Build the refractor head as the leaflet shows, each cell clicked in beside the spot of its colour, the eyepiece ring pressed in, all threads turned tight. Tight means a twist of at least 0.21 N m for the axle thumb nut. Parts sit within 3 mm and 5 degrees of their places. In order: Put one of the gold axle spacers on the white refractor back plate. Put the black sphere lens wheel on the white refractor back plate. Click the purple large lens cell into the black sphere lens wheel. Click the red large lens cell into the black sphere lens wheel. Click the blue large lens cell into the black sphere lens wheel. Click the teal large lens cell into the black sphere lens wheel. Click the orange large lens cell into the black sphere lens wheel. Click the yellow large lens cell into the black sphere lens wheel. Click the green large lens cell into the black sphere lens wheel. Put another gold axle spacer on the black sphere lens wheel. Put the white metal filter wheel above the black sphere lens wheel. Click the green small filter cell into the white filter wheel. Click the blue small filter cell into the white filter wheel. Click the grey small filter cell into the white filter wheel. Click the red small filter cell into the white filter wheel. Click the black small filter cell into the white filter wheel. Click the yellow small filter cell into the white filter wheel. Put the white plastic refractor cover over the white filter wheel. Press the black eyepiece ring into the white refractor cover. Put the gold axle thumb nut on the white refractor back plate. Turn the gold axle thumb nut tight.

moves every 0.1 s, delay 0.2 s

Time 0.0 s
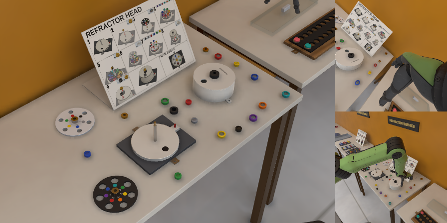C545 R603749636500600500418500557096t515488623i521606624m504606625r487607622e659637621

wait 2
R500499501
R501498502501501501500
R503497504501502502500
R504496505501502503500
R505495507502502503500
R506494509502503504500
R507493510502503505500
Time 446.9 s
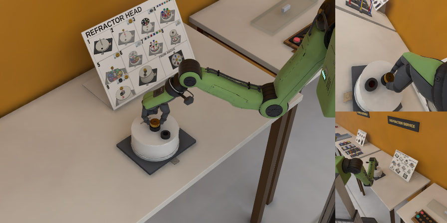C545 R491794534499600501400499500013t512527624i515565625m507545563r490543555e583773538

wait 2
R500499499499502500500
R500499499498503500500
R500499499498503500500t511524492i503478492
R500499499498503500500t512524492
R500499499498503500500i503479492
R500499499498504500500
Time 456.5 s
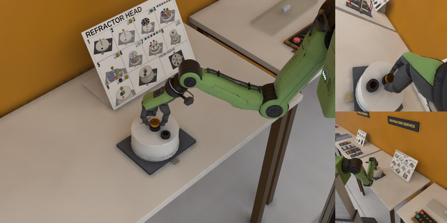C545 R491794533499600500400499500021t516521625i515570625m507545570r490542562e583773538

hold
Rt499501500i500501500m500499503r500499502
Rm499499504r500498504
Rt499500500i500503500m499499504
R500500500502497500500
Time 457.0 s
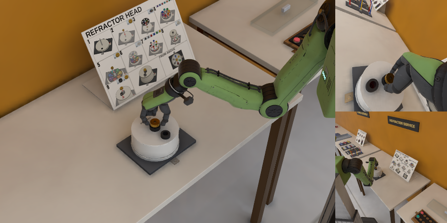C545 R491794534500600500400500501022t516521624i515571625m507544572r490542563e583773538

R500500499505492499500
R500500498507489500500
R500500497508488501500
R501500498508488501500
R501500498507489501500
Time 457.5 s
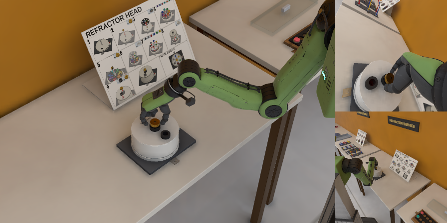C545 R491794534499600507400500491023t515520624i515573625m506544574r490540566e582773537

R501500499505492501500
hold
R500500500501499500500
hold
Rt500501500
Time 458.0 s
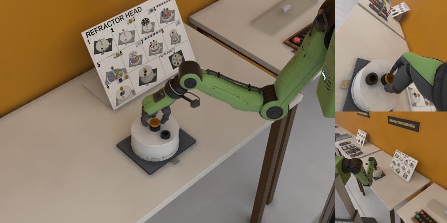C545 R491794533496598517403500475023t515520624i515573625m506544574r490540566e583773536

Rt500509500i500491500
Rt500504500i500496500
Rt501515497i502485497m500500497r500500498
Rt502526491i503477491r500500497
Rt504533487i505470487m500500497
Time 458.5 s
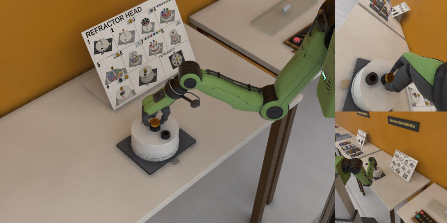C545 R491794534496598517403500474016t515525624i516568625m506544574r490540565e583773536

Rm500500497r500500497
R499499500499501500500t505534487i506470488m500500497r500500497
R499499500498502500500m500500497
R499499500498503500500t505534486m500500497r500501497
R499499501498503500500m500500497
R499499501498503500500
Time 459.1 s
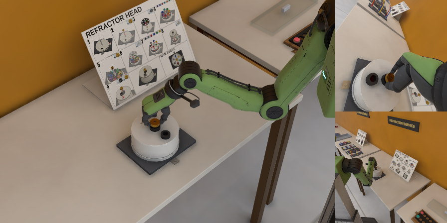C545 R491794533496599516403500476014t514526624i515566625m506544568r490540560e583773536

R499499501498503500500m500500497r500501498
R499499501498503500500
R499499501498503499500
R499499501498503499500t507533487i505471488m500501499r500501499
R499499501498503500500
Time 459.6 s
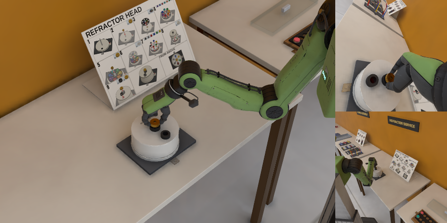C545 R491794533498599512402500481013t512526624i515566625m506544564r490542557e583773536

R499499501498503500500
R499500500498503500500t508534486
R499500499498503500500
R500500499498503500500t508535486i500471487
R500500499498503500500
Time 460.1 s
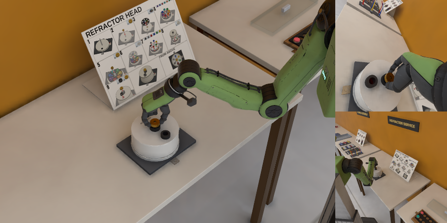C545 R491794534499600509401500487014t514526624i521565625m506545563r490543556e582773537

R499500500498503499500
R499499501498503499500
R499499502498503500500t512534487i505473489
R500499502498503500500
R500499502498504500500t513533487i505475490
